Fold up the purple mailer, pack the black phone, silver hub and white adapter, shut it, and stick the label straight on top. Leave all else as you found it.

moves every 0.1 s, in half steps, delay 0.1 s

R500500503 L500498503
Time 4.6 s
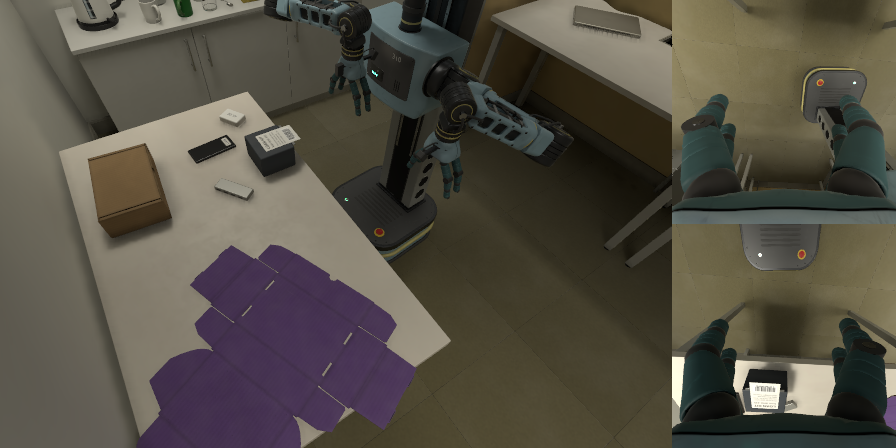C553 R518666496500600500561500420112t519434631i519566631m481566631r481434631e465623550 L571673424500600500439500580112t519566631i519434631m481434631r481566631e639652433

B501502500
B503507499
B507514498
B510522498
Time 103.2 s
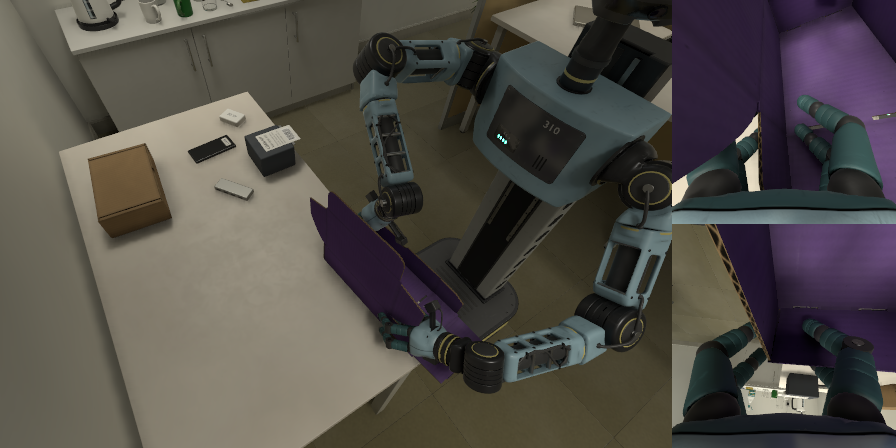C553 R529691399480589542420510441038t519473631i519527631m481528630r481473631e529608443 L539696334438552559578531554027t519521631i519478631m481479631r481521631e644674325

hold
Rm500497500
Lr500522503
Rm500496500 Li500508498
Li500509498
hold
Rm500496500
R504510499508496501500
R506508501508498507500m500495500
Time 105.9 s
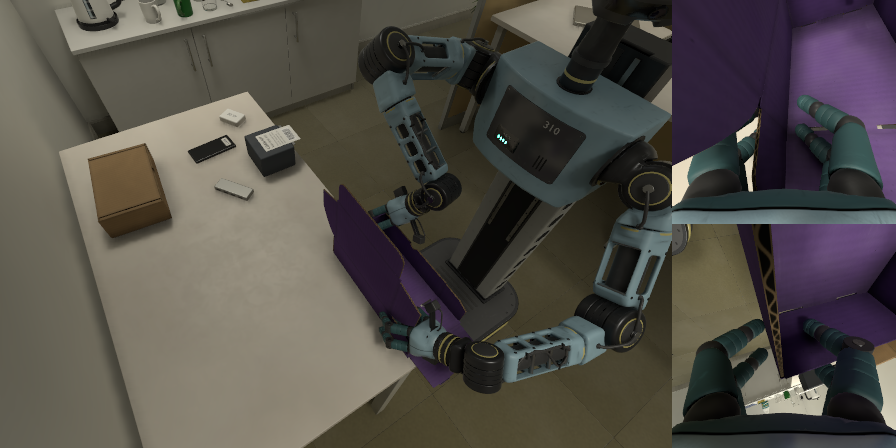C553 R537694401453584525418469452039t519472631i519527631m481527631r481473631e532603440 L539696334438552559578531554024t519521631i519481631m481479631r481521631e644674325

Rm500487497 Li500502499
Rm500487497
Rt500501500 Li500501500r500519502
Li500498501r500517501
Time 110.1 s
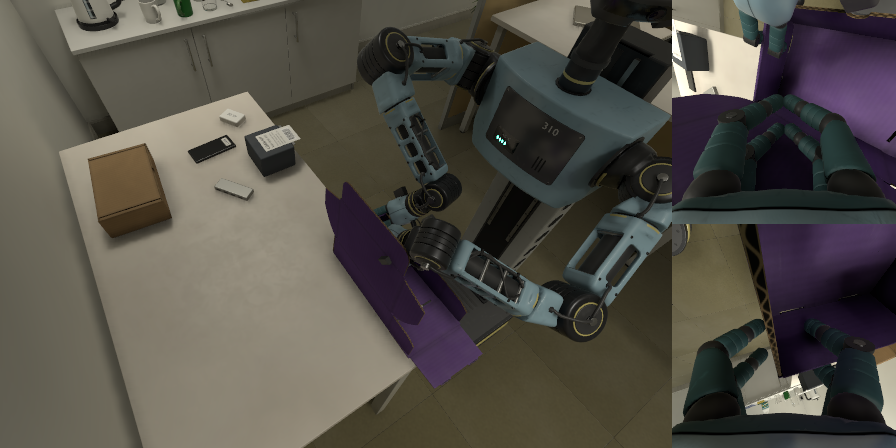C553 R537694400452584525419468451039t519473631i519529631m481527631r481473631e532603439 L527671370470582548556556439000t519505631i519493631m481495632r481507631e611656327

Rt499500500 L424540615480526517500t500494498i500509497m500509496r500491496
L440548593485520514500t500497499i500505498m500506497r500494497
L465550559t500497499i500504498m500505498r500495498
Ri500505501m500496499 L485548526
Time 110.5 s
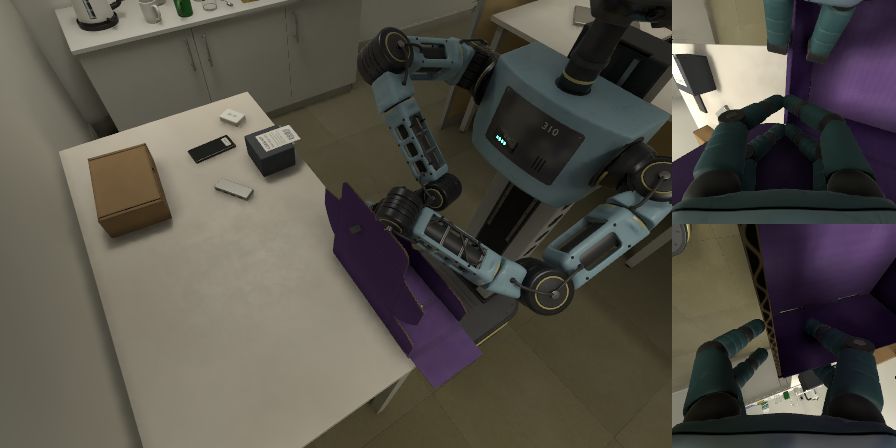C553 R537694400452584525419468451040t518473631i519528631m481527631r481473631e532603439 L517677384469584544544553428000t519505631i519493631m481495631r481507631e603655336

L498544507t500498499
L502540499r500495498
L505536496m500505497r500496498
Ri500504501 L503536498t500489494i500522488m500523486r500482489
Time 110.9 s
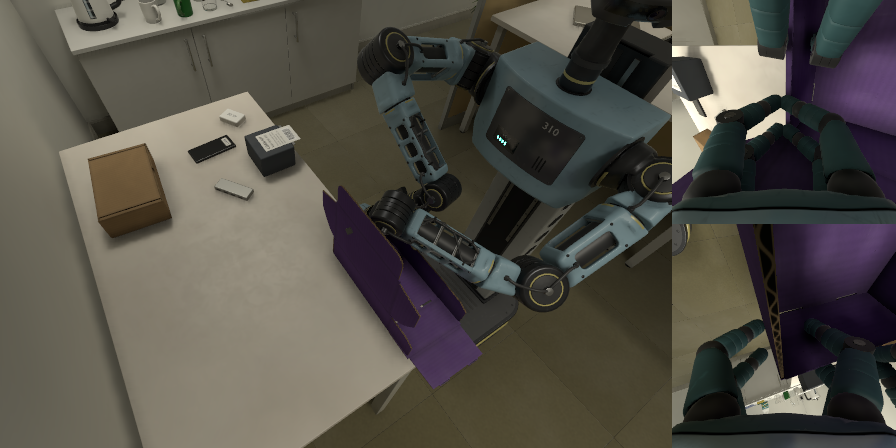C553 R537694400452584525419468451040t518473631i519528631m481529631r481473631e532603439 L516682386468584544542554427000t519502629i519491631m481493632r481504629e603656338

Rt501500500m500493499 L503532500499500498500t500482488i500537474m500538472r500471478
Lt500480486i500543466m500543464r500468473
Ri500503501m500492499 Lr500470475
L499520506t500486491i500540472m500541469r500474481
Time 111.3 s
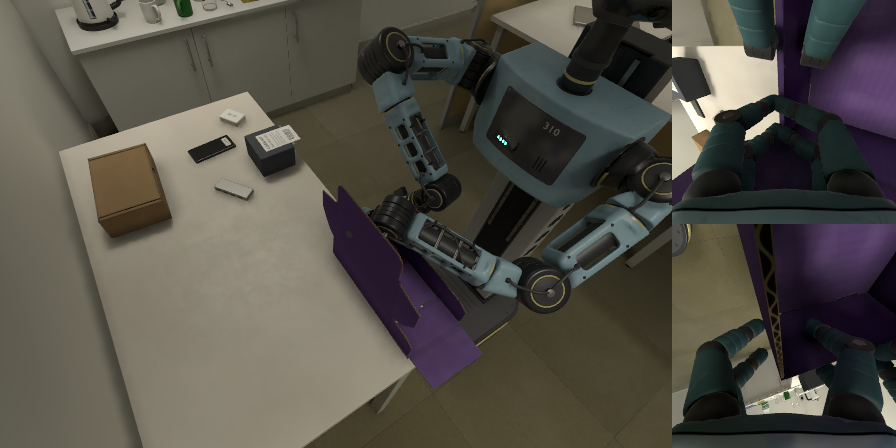C553 R537694400453584525418468452040t519472631i519528631m481529631r481473631e531603440 L516683385468584544542554427000t518497625i519490632m481492632r481499626e603657338

Rt500501500 Lt500489494i500535477m500537475r500479486
Ri500503501m500491500 Lt500492497i500530483m500532481r500483491
Lt500496500i500525488m500527486r500488495
Ri500502501 Lt500499501i500519492m500521490r500494498
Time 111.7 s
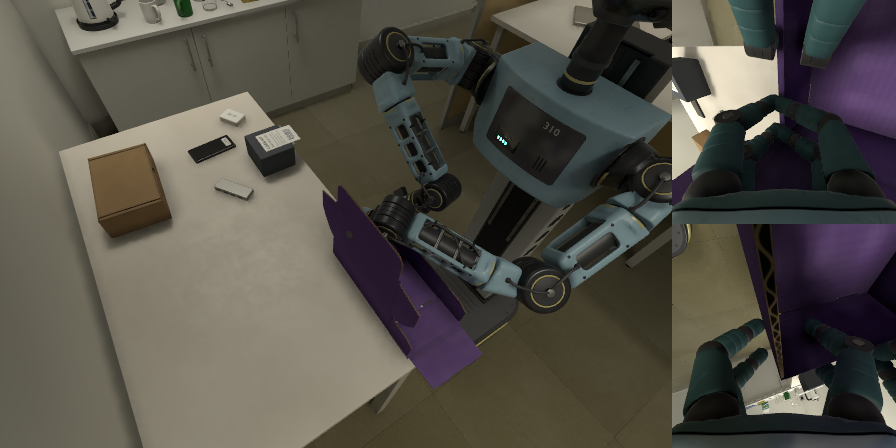C553 R537694400452584525418468452040t519472631i519528632m481529632r481473631e532603440 L516683385468584544542554427000t518497626i519489632m481491633r481499626e603657338

Rm500490499 L499524506t500503503i500513495m500515494r500500501
Rt499501500 L501528504
Ri500502500m500490498 L501532502
L501536502
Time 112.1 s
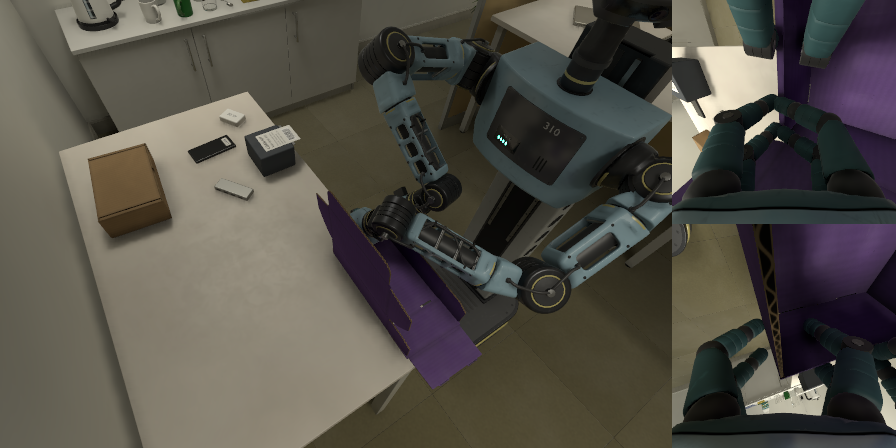C553 R537694400452584525418468452040t519472631i519528632m481528632r481473631e532603440 L516683385468584544542554427000t518496626i519488633m481490634r481499626e603657338

Rm500490498 L501536502
Rm500490498
Ri500501500
Rt500502500m500489498
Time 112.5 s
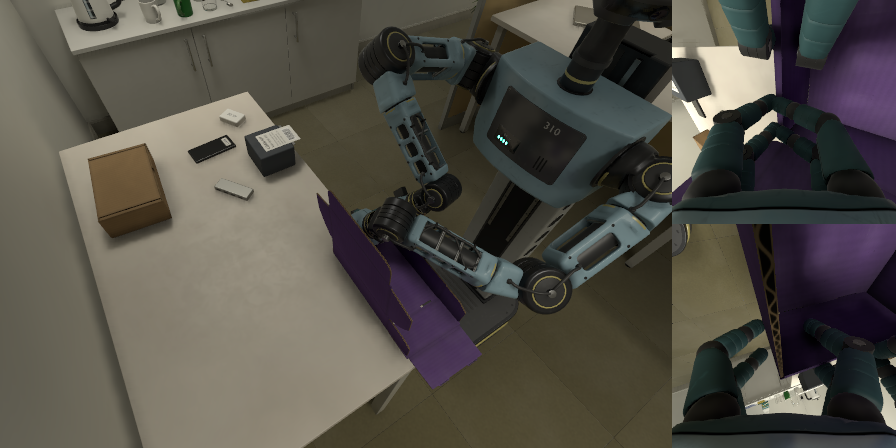C553 R537694400452584525418468452040t518472631i519528631m481528632r481473631e532603440 L516684385468583545541555427000t518495625i519486633m481489634r481497626e604658337

hold
Rm500489497
hold
Rt501502499
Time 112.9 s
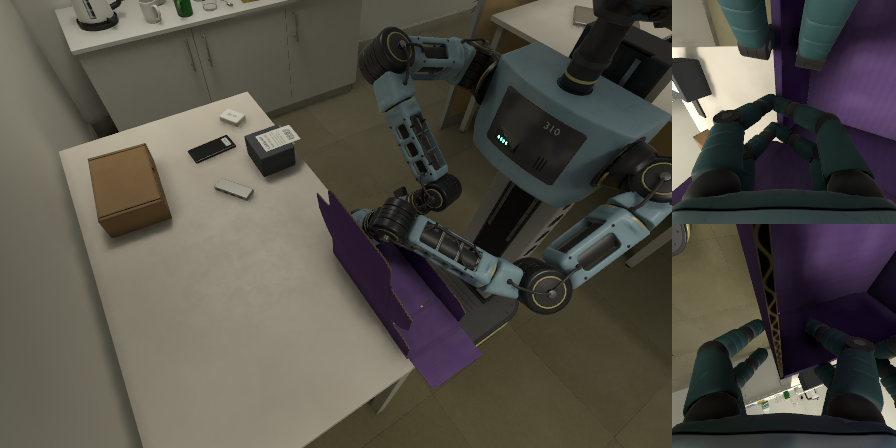C553 R537694400452584525418468452039t518473631i519528631m481527631r481473631e532603440 L516684385468583545541555427000t518495625i519486633m481489634r481497626e604658337

Ri500501501
hold
Rt500499500i500503501m500492498r500497500 L501530504
R502500506497492492500m500493498 L498502507
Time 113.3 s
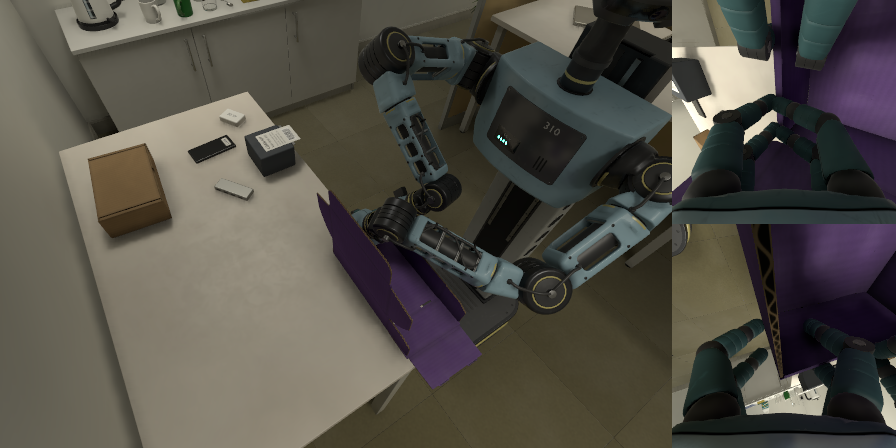C553 R537694400452584525418468452039t519472631i519528631m481527631r481472631e532603440 L516684385468583545541555427000t518495625i519486633m481489634r481497626e604658337

R502496506488484481500t500498500i500504501m500494499 L497464510
R502490506476478475500t500498500i500504501m500494499 L508438497t500507504i500512496m500513494r500504503
R504486505467478473500i500504500m500496499 L525424473500500497500t500512503i500503497m500502496r500509503
R505474504461482469500m500499500 L554430439504500495500t500514502i500496499m500494498r500513503
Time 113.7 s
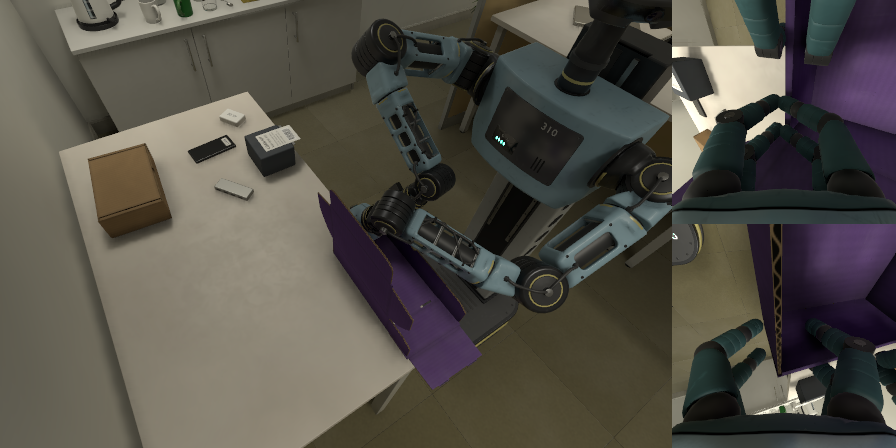C553 R537694401459590514420472447044t519471631i519531632m481523630r481470631e529602446 L516679385469584544542553427000t518502629i519490632m481492633r481503629e603656338

R504460502460484467500i500500499m500505501 L576448415504502492500t500513501i500493499m500491498r500511501
R501434502471490465500i500498499m500507501 L594470402505502494500m500492500
R499412498485490466500i500498500e502482599 L604486402506502498500
R496418491500472470500e506484558 L614498406508502501500e610526427
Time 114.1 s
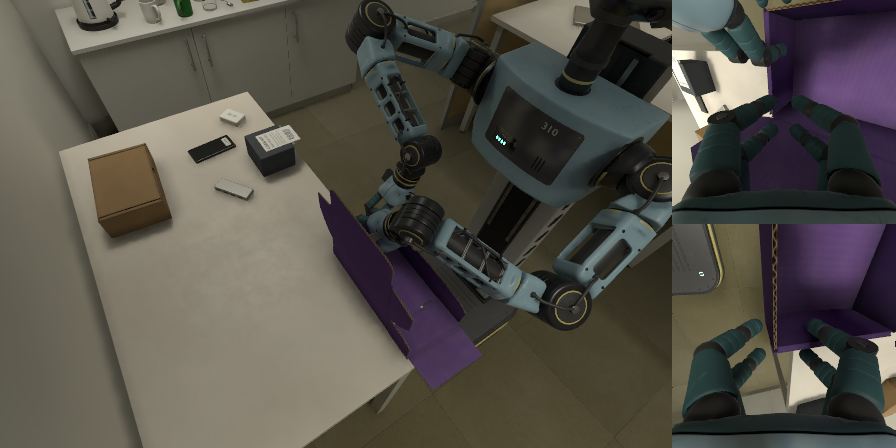C553 R537684401478597492419478446045t519470631i519531631m481528631r481470631e526600470 L530670370471584546543554428016t518516631i519484631m481484631r481515631e613656326

R493444480512446476500m500502500e502494519 L625502413510502503500
R491470472518424481500e496506485 L633506424510502503500
R490486467520412483500e493514465 L638508433510500503500
R489494463518408487500e495514454 L639512445510500503500
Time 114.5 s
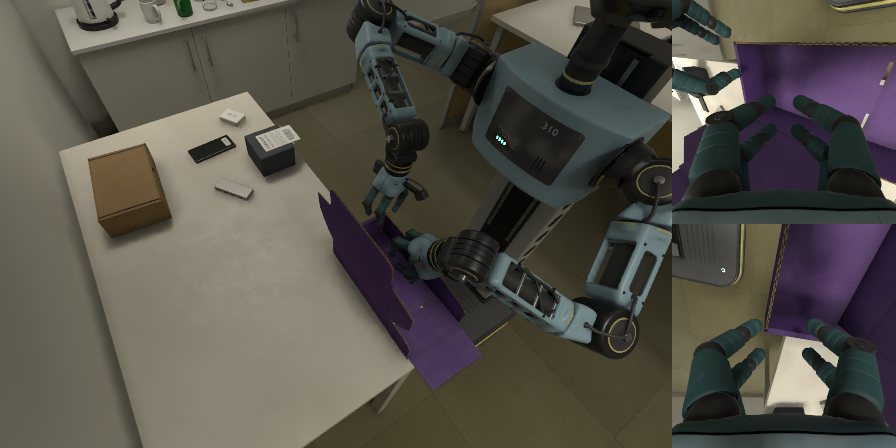C553 R536677398491599494436490424044t519470631i519530631m481529631r481470631e526599473 L547671359469581550542558430017t518517631i519483631m481484631r481516631e628660318

R491498462516406488500 L639516452510502503500
R493498460512404493500 L638528463510502503500
R494500459508402497500 L637544472511502504500
R496504455503402498500 L634560484511502504500
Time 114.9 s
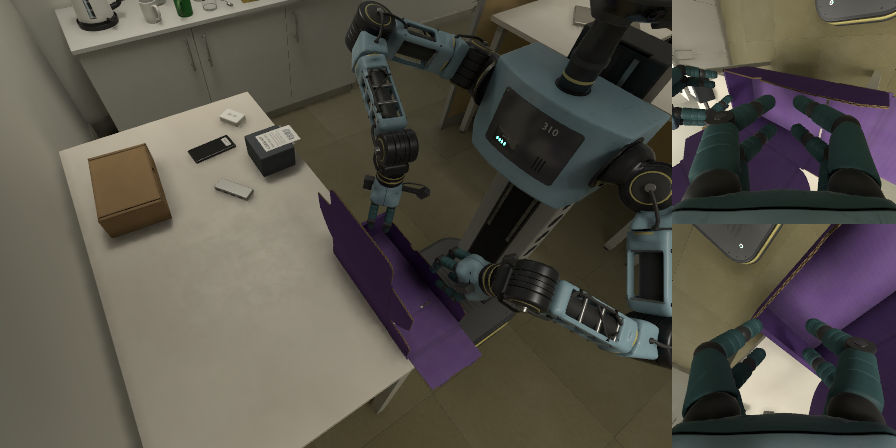C553 R535677391499600501482501402044t519470631i519530631m481530631r481470631e525601465 L568674351467578554540563434017t518517631i519483631m481484631r481516631e653660312

R497506450500402500500e501518449 L628570493508502504500
R497518437500412500500e506520435 L597556502
R499532423500426500500 L558534504503502500500
R499562426500446500500 L525514503
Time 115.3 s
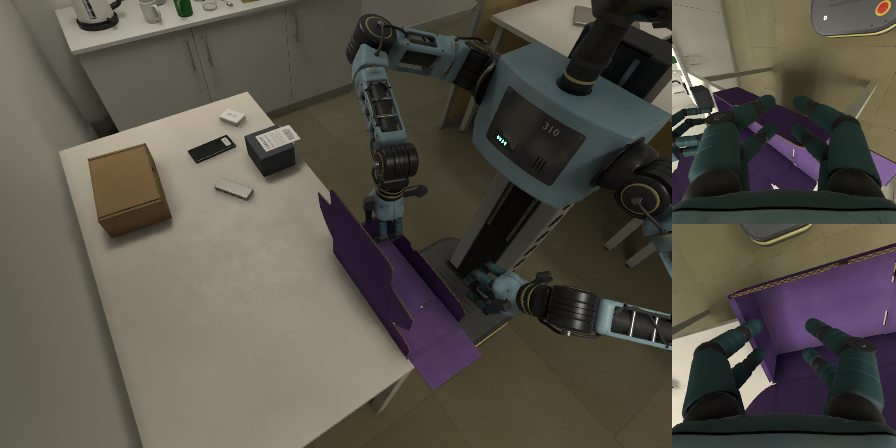C553 R534679381499600502538502407044t519470631i519530631m481530631r481470631e526606454 L588684350465574557538567437017t518517631i519483631m481484631r481516631e683650314

R498594441497464500500
R499612466497480500500
R500616487e505556466
R502596499498496501500e505542476
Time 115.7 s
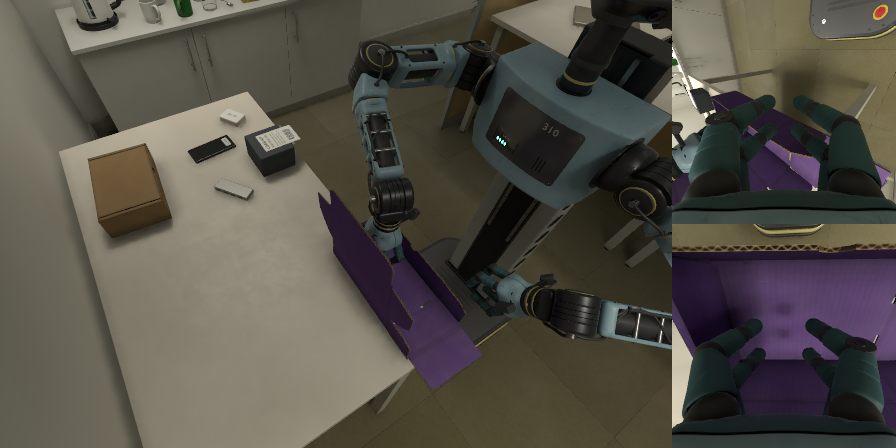C553 R534695373500600502552501415044t519470631i519530631m481530631r481470631e527615444 L588684349465574558538567437017t518517631i519483631m481484631r481516631e684649314

R501572504e504530485
R501542504e501522494
Rm500502501
hold
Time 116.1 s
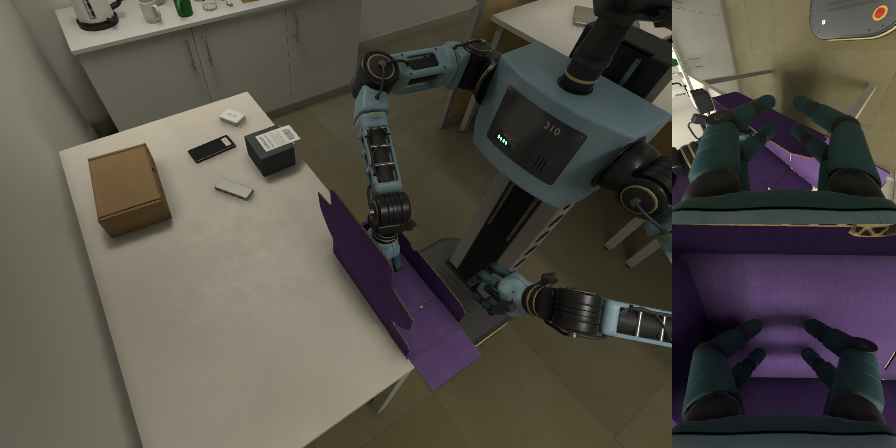C553 R534700372500600500553500415043t519470631i519529630m481528630r481470631e527617443 L589684350465574558538567437017t518517631i519483631m481484631r481516631e684649314

Ri500502501m500503501r500500501
hold
Ri500502502m500504502
Rt500500501
Ri500503502
Rm500505502 L493500500
Rt499500501 L492500499
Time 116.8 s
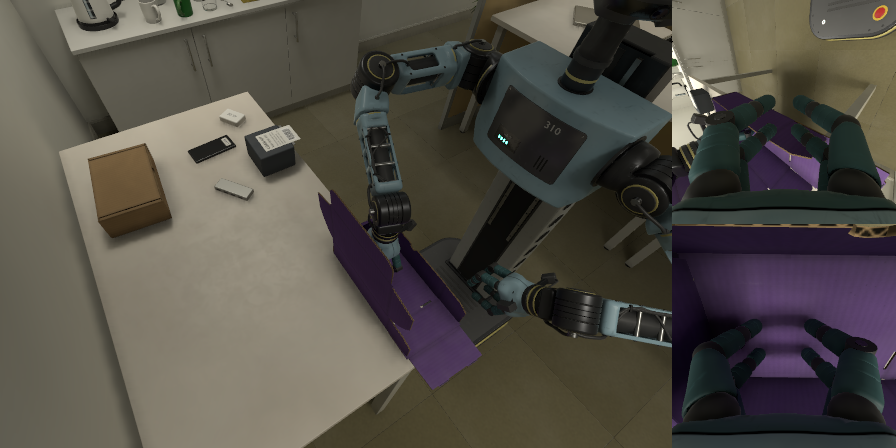C553 R534700372500600500553500415043t519470631i519529631m481528631r481470631e527618443 L589684350465574558538567437017t518517631i519483631m481484631r481516631e684649314

hold
Ri500504502m500506502r500499501
hold
hold
Rm500507502 L488536481508500504500
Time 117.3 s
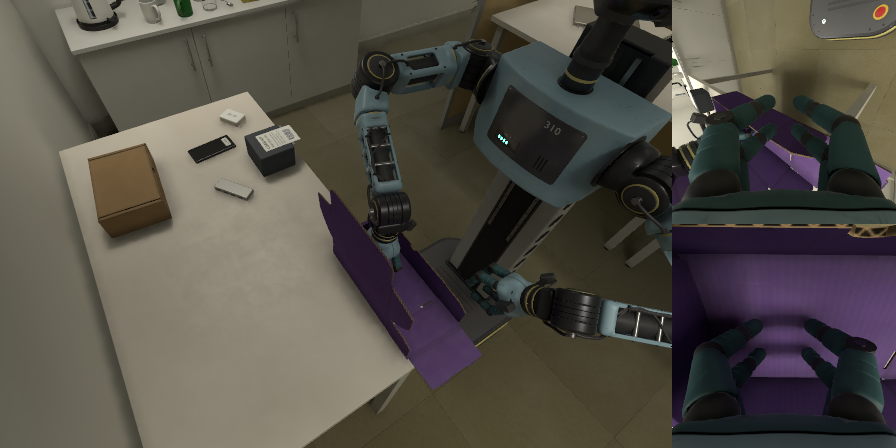C553 R534700372500600500553500415043t519470631i519529631m481528631r481470631e527618443 L588684350465574558538567437017t518517631i519483631m481484631r481516631e683650314

L475570461514500509500
Ri500505502 L450578440521500512500
Rt500499501m500507501 L425564437521500512500
Rm500508501r500498501 L396542456520500513500
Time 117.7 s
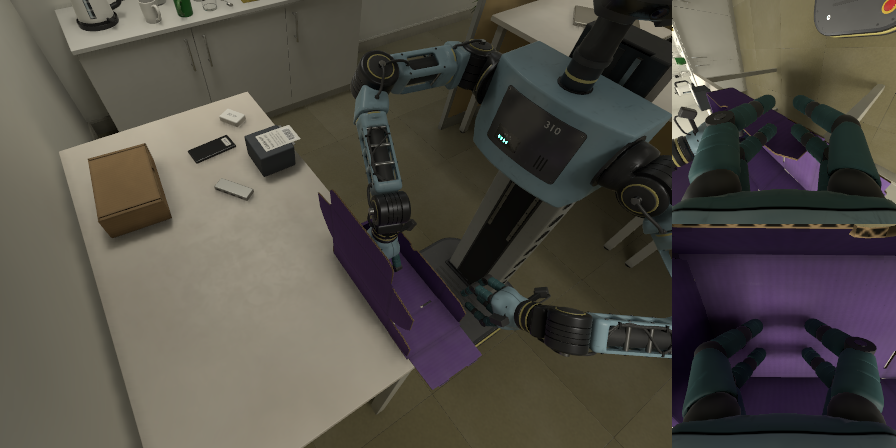C553 R534700372500600500553500415043t519470631i519529631m481529631r481471631e527618443 L584693344462567564535574443017t518517631i519483631m481484631r481516631e679659317

L378528485518500511500
L368516515514500509500
Rt500498501 L373506538
Ri500506501m500509501 L409496562
